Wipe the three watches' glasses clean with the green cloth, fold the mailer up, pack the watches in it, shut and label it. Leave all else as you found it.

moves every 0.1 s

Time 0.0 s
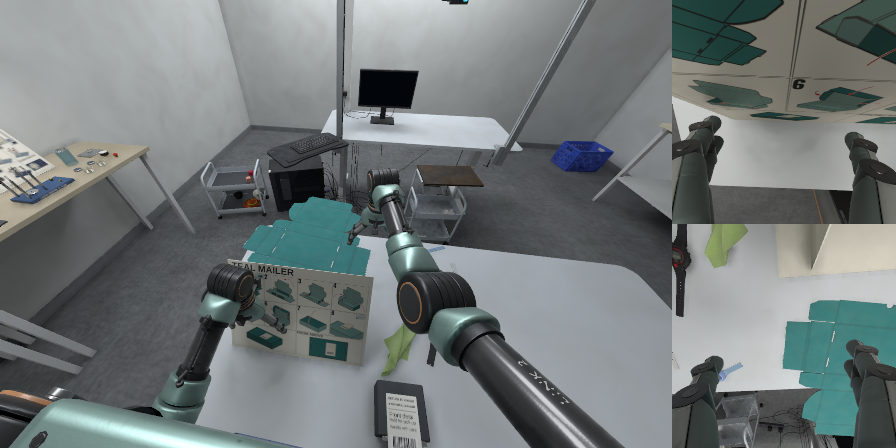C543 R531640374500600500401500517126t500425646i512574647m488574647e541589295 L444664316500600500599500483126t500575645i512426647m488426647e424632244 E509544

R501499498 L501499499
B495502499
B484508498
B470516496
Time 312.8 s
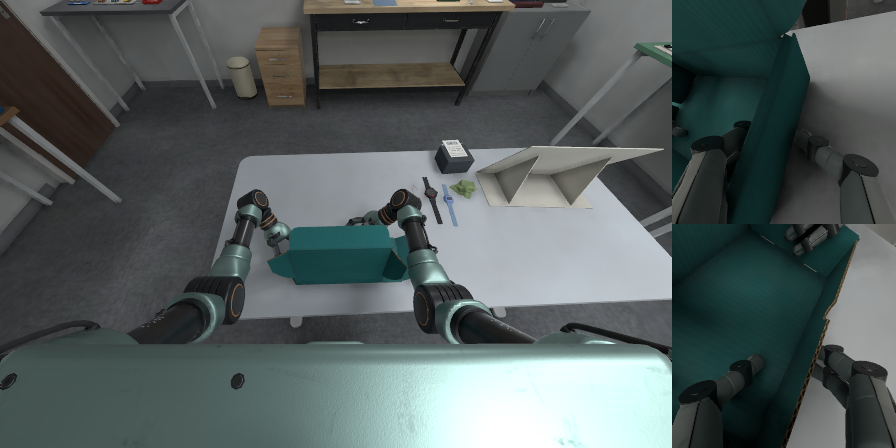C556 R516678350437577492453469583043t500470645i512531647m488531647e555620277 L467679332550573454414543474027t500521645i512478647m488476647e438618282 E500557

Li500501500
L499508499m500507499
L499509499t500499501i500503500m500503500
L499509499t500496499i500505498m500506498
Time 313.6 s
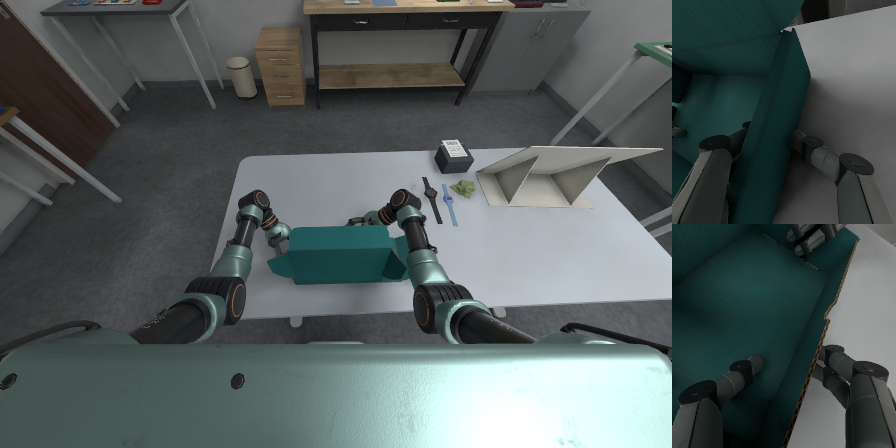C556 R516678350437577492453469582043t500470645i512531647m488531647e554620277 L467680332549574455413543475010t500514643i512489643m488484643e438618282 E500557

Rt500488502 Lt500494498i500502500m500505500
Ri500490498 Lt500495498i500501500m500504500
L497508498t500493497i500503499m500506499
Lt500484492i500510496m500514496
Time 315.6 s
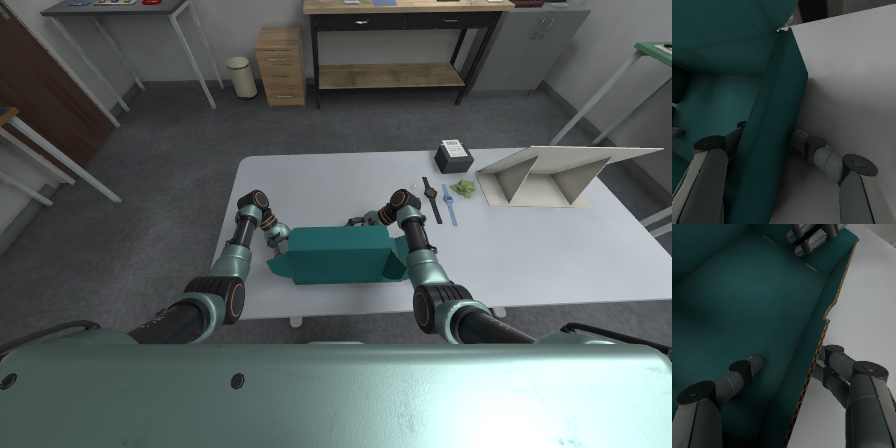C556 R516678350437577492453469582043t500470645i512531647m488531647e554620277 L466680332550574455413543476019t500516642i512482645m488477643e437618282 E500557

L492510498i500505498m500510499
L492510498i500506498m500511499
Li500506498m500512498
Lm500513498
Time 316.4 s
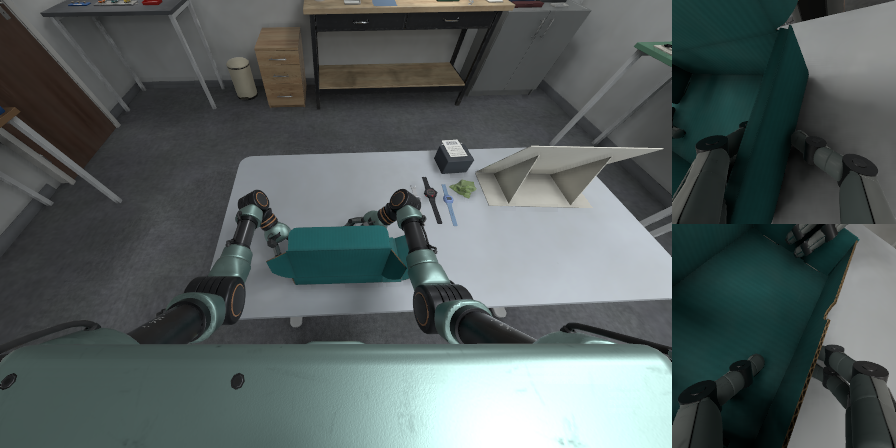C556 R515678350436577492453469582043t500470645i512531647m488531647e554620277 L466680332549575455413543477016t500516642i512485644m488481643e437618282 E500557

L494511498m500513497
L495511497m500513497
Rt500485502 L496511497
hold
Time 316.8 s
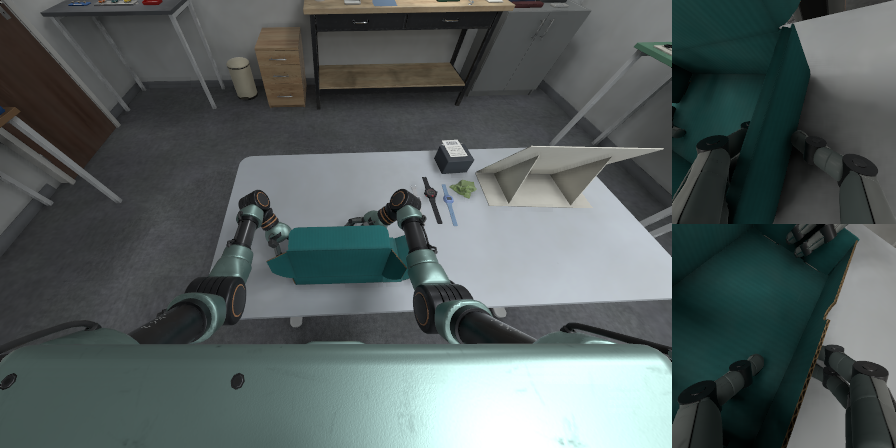C556 R516678350437577492453469582043t500470645i512531647m488531647e554620277 L467680333549575455413543477013t500516642i512487643m488486642e438618282 E500557

Lm500509498
Li500503499
Lt500501501
Lm500508499
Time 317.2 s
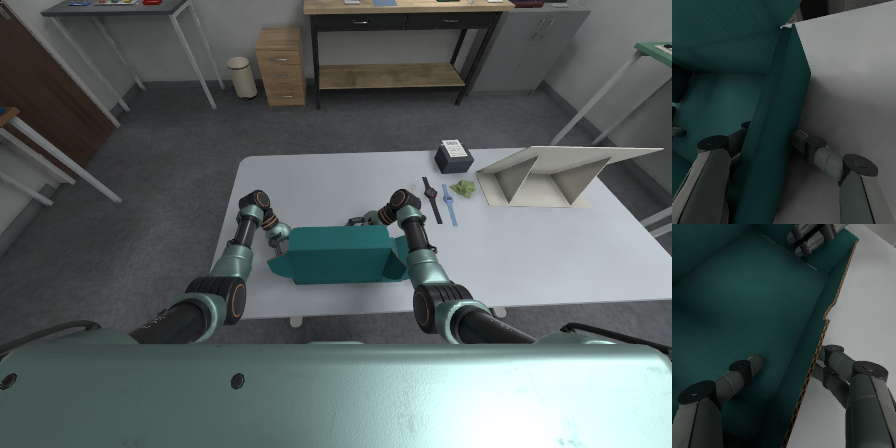C556 R516678350437577492453469582043t500470645i512531647m488531647e554620277 L467680333549575455413543476013t500516642i512487643m488486642e438618282 E500557

L495509498i500502499m500507499
L497507498
L498504498m500507498
L499502499i500501499
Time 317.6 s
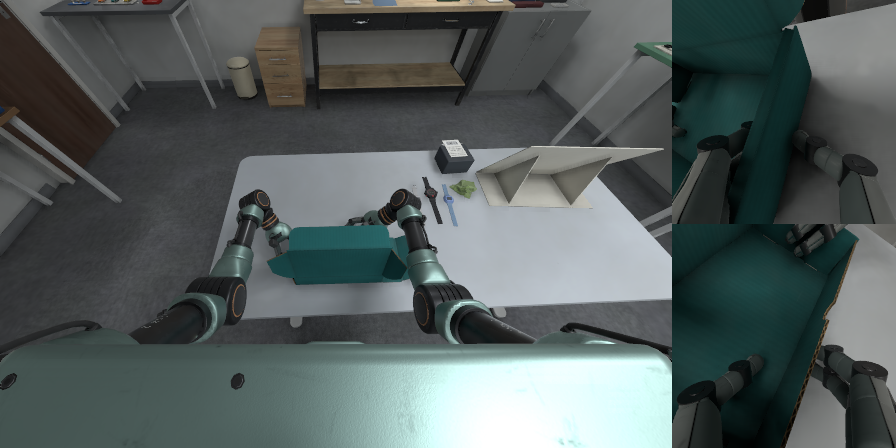C556 R516678350437577492453469582044t500469645i512530646m488531647e554620277 L467680332549574455413543475013t500517643i512487643m488486642e439618282 E500557

L500500500i500501500m500505499
L500499500t500503500i500497500m500501499
L501499500t500510501i500488502m500491502
L501499500t500513502i500485503m500486504
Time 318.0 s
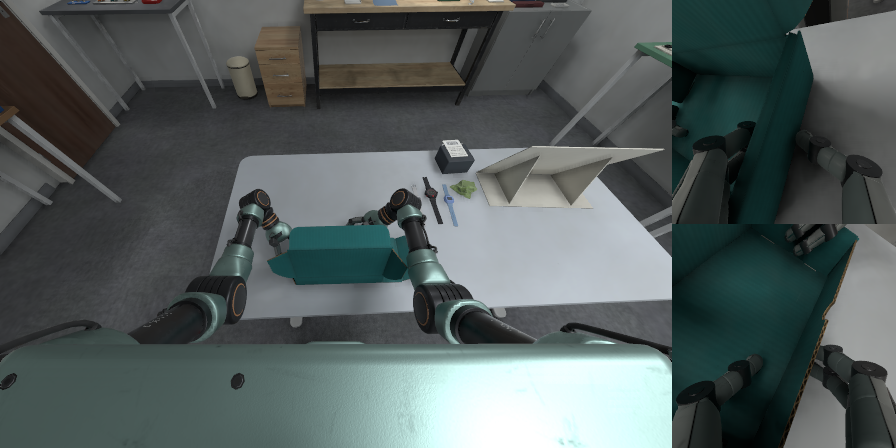C556 R516678350437577492452470583044t500469645i512529646m488531647e555620277 L468679332550573454413543474020t500521644i512484644m488484643e439618282 E500557

Rt500487502 L501499501t500509502m500485504
Ri500492499 L500499501t500507502m500487503
Rt500488501 Lt500507502m500490502
L500500500
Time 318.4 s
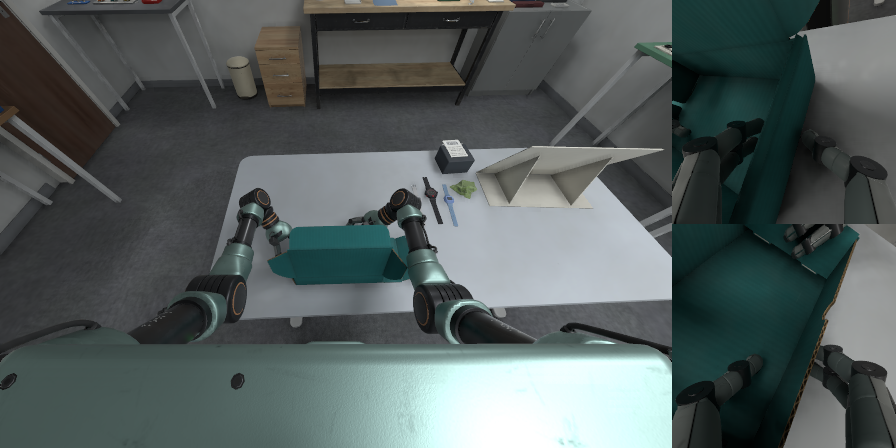C556 R516678350437577492452470583044t500469645i512529646m488531647e555620277 L468678332550572453414543473042t500528645i512472646m488465648e439618282 E500557

Lt500506501m500497500
Lt500506501m500502499
Ri500493499 Lm500504499
Rt500489503 Lm500505499
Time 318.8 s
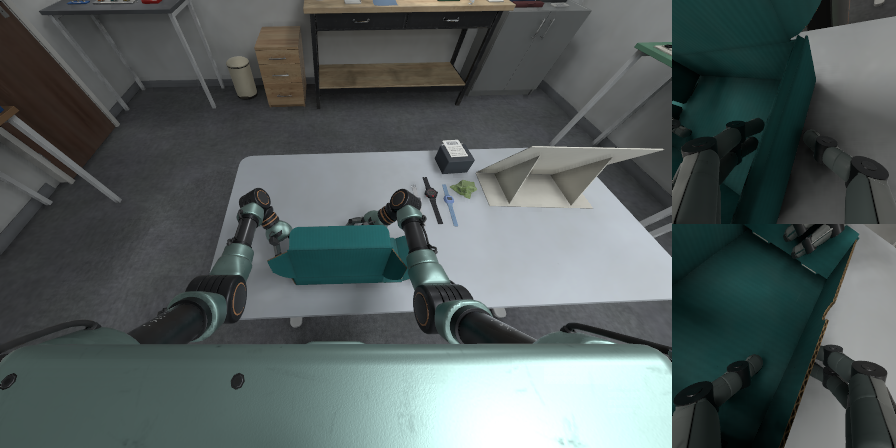C556 R516678350437577492453469583044t500469644i512529646m488531647e555620277 L468678332550572453414543473044t500530645i512471646m488465647e439618282 E500557

L500501501501499501500t500500501i500503500m500501499
L501500501504497505500t500492498i500506499m500507498
Rt500489503i500493499 L502498501508493510500t500480493i500514496m500516496
Rt500489503 L502496501510491512500t500470487i500522493m500524493
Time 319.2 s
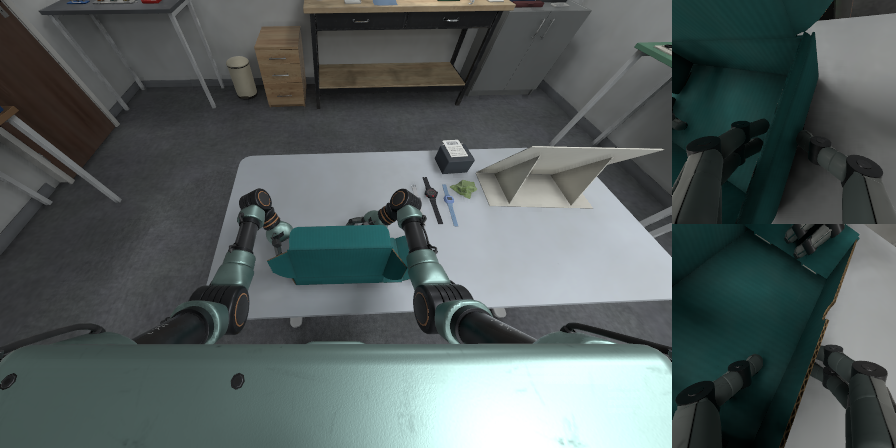C556 R516678350437577492452470583044t500469645i512530646m488531647e555620277 L468678332546580462412536470025t500519643i512480644m488474645e440621277 E500557

Ri500494499 L502495501511491513500t500480491i500516495m500518495
L505494502511491513500t500512504i500490504m500497503
Rt500489502 L507493503511491513500t500517505i500482505m500489505
L506493503511491513500t500517505m500489505
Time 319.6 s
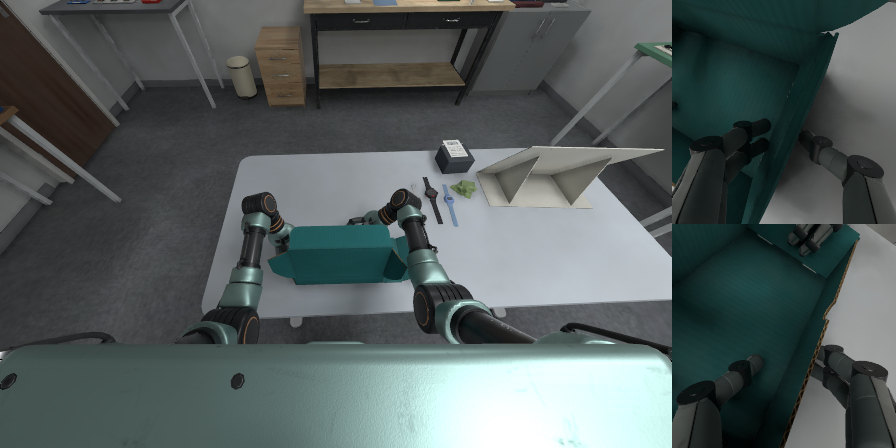C556 R516678350437577492452470583044t500469645i512530646m488531647e555620277 L469676333534592480410525464035t500527645i512475647m488475647e446625266 E500557

L503496501510491512500t500505502i500498501m500496502
L500498502506491506500t500496500m500500501
Rt500489503 L498500502502492500500i500505500m500502499
L496501504502495497500t500492499i500505499m500504498
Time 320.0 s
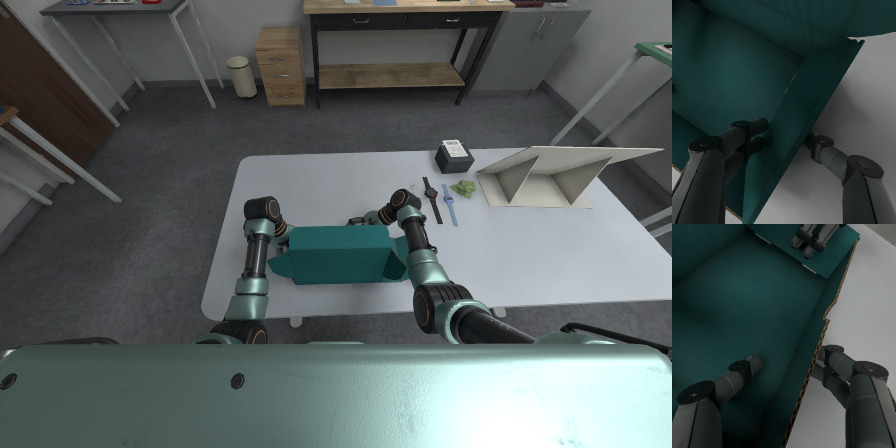C556 R516678350437577492452470583043t500470645i512531646m488531647e555620277 L469675334529595491413522456036t500527646i512476647m488471648e451627260 E500557

L496501504504499496500t500490497i500507498m500512497
L497502504506503495500t500479491i500516494m500522493
Rt500489502 L497502505508507496500t500470484i500523490m500530488
L498502504508509497500
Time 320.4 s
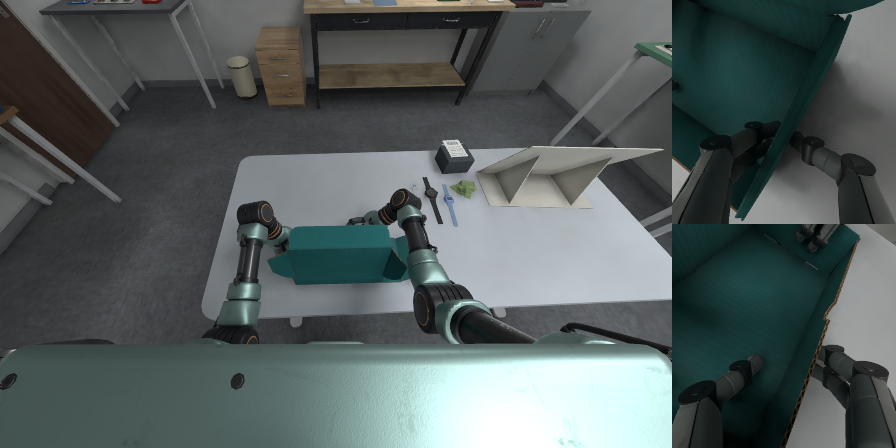C556 R517678350437577492452470583043t500470645i512531646m488531647e555620277 L468676335534594497413531463007t500513641i512492641m488485644e447628258 E500557

L500500504506509498500t500476488i500514495m500522491
L501499504505509499500
L501499504505509499500i500514495
L501500504505509499500t500478489i500516493m500521491
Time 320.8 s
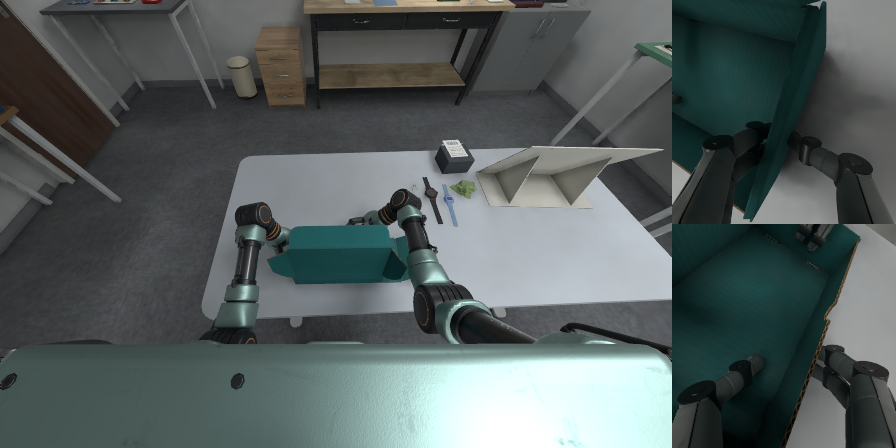C556 R516678350437577492452470583043t500470645i512531646m488531647e555620277 L467676335535594499409534476004t500511641i512492642m488487645e446628257 E500557

L501501504505509500500t500477488i500517492
Rt500488502 L501501505505510500500i500518491
L501501505505510500500i500520490
L500502505505510499500
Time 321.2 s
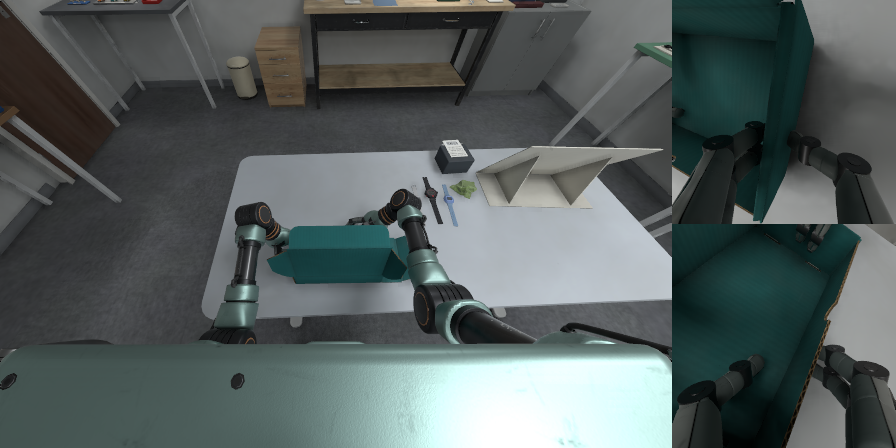C556 R516678350437577492453469583043t500470645i512531646m488531647e555620277 L467676336535594500407535488004t500510641i512491643m488489645e446628257 E500557

L500502505505509499500
Ri500492500 L500502504503506500500
L501502504t500478489i500523488m500518492
Ri500491499
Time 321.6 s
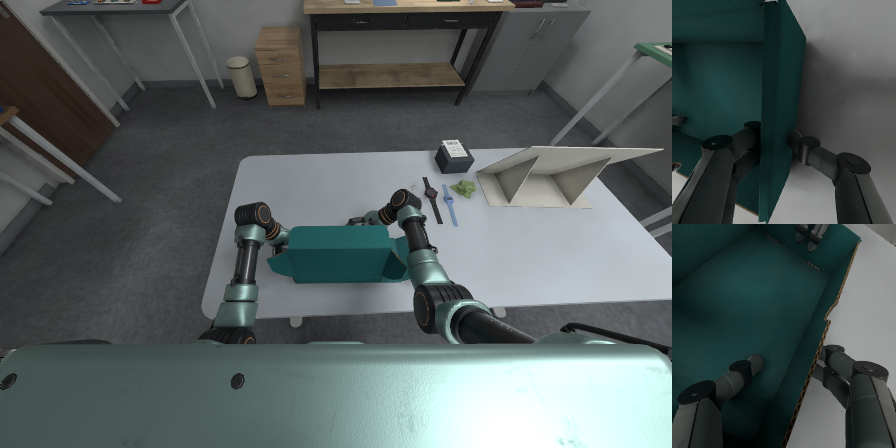C556 R516678350437577493453469583043t500470645i512531647m488531647e555620277 L467676336535594500406535497003t500510642i512490643m488490645e445628258 E500557

Ri500491499
R501513496
R501513498t500487502 L501502506t500479489i500524487 B499500500
R501513501 L501502509 B496500500
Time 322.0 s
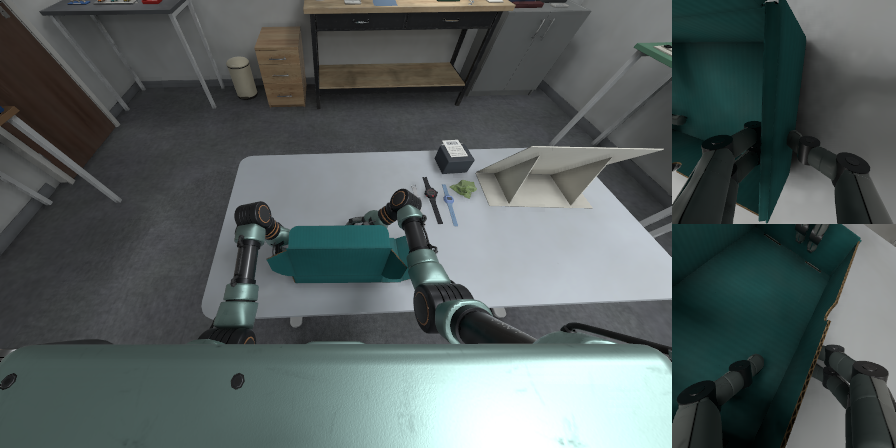C556 R516678351437577492453469583044t500470645i512531647m488531647e555620277 L467676337535594500406535497003t500510642i512490643m488489645e445628258 E500557

R501513504i500491499 L501503512 B492500500
R501513506 L501502513i500525486 B489500500
R501513508 L501502515 B487499500
R501513510 L501503517 B486499500
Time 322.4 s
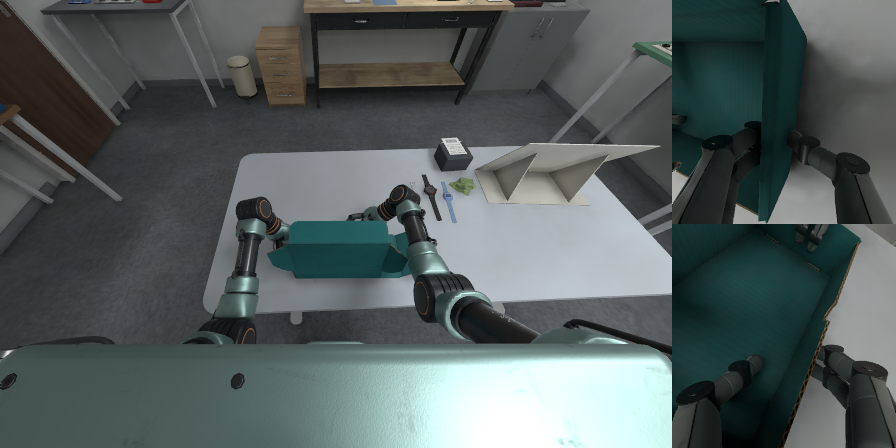C556 R516678355437577492453469583044t500469645i512530647m488531647e555618282 L467676341535594500406535497003t500510642i512490643m488490645e445627262 E500557

R501513511 L501503518 B485499500
R502513510 L501503518 B485500500
R501513510 L501503517t500480490i500525485 B485500500
R501514508t500489503 L501502515 B487500500
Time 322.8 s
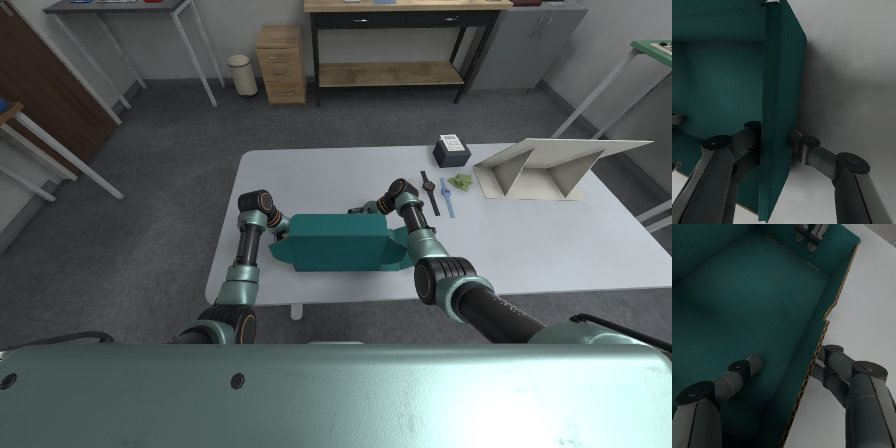C556 R516678361437577493453469583044t500469645i512530647m488531647e555612289 L467676347535594500406535497003t500510642i512490643m488490645e445625268 E500557

R501513506 L501503513 B489499500
R501513502 L501503510i500526484m500517492 B492500500
R501514500 L501503507 B495500500
R501514497
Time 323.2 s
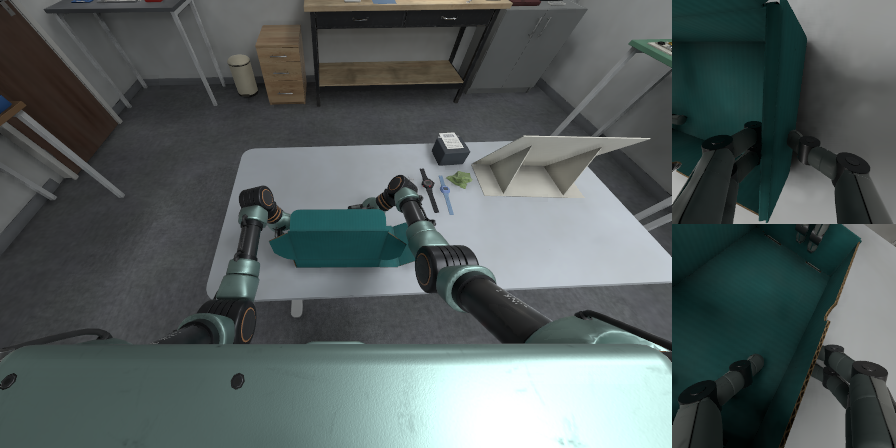C556 R516678364437577493453469583044t500470645i512531647m488531647e555608294 L467676350535594501406535497003t500510642i512490643m488490645e444624271 E500557

Rt500488502i500491498
hold
Li500527483
hold
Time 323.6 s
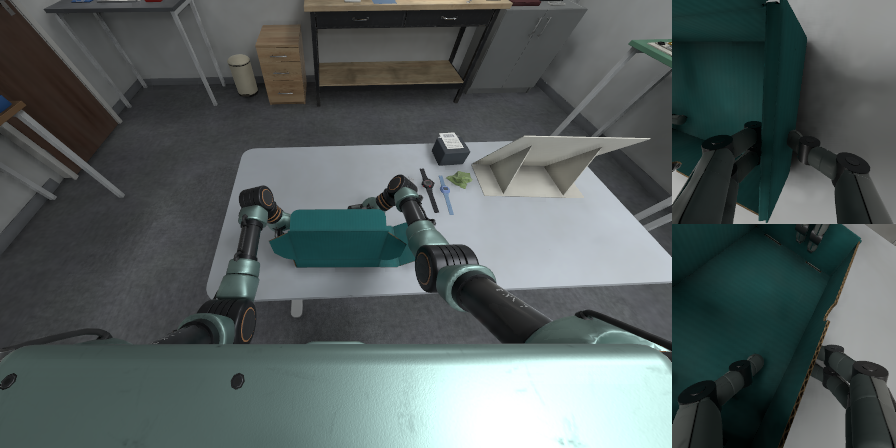C556 R516678364437577492453470583044t500470645i512531646m488531647e556608294 L467676350535594501406535497003t500510642i512490643m488490645e444624271 E500557

hold
R500505501500500500500 L500500501500500500500
R500508501 L500500501499499500500t500483493i500524485m500515493
R501509500t500490501 L501500501495496501500t500489496i500521487m500510495
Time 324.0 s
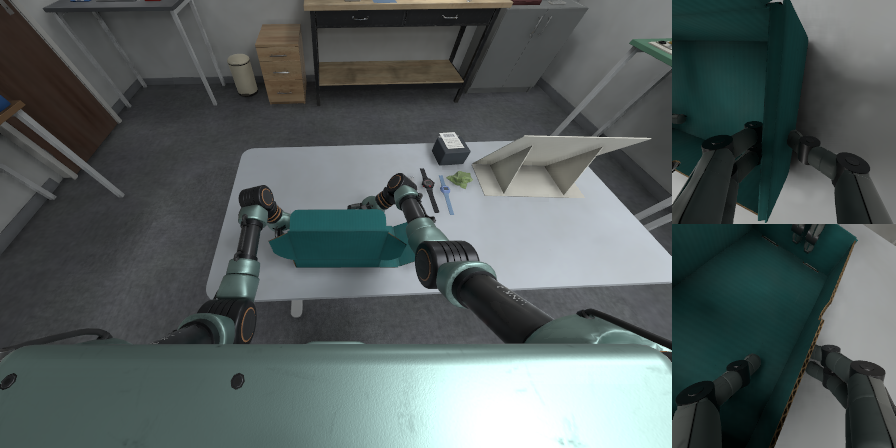C556 R516678365437577491453471584045t500466646i512527646m488531647e555607295 L467676350535594500406535495004t500511643i512490643m488489646e444624270 E500557

R502510497i500496499 L501499501490492501500t500494499i500515492m500505498
Rt500493501 L501499501487490501500t500497499i500510495m500501499
Rt500494501i500497500 L501498501486489501500t500498500i500506498m500501500
Ri500498500 L502498501486488501500t500499499i500502499
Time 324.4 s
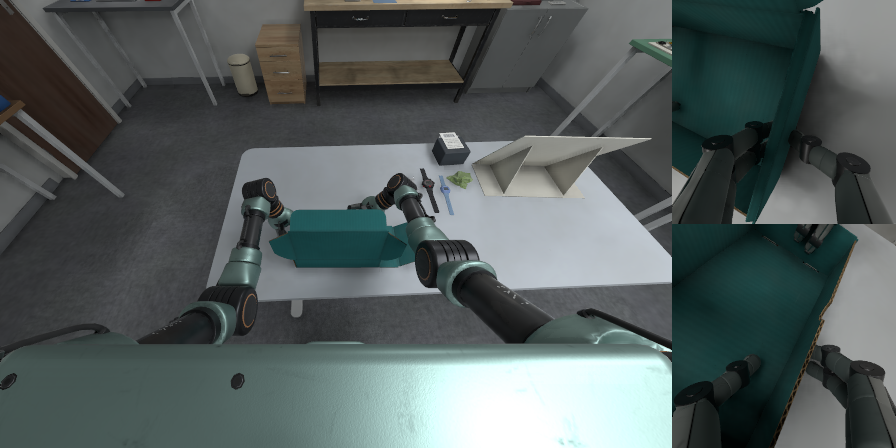C556 R516678365437577491453471583045t500466645i512527646m488531647e556606295 L467675350534593488408530475007t500513644i512491644m488486647e445621277 E500557

Rt500495501i500499500 L502498500486488502500t500500499i500499500m500501500
Rt500496501i500499500 L501498499487488503500t500500499i500497500m500500499
Ri500500501 L501497499488487504500t500498499i500499500m500502499
R502509497t500496502i500500501 L501497499489486505500t500499500i500498500m500502499
